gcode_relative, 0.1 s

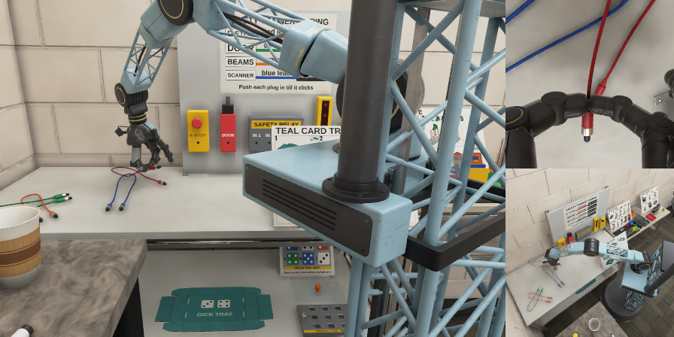R 887 160 69, 5 -16 -98, 55 -82 17, 0, tips 0 -13 158, 30 95 176, 0 8 161, -30 95 176. Camera -358 591 474, 77 -56 -30, -58 -81 1

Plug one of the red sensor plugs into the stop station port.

G91 G1 X-8.2 Y-7.0 Z5.3 A1.6 B1.6 C5.7 S0.0
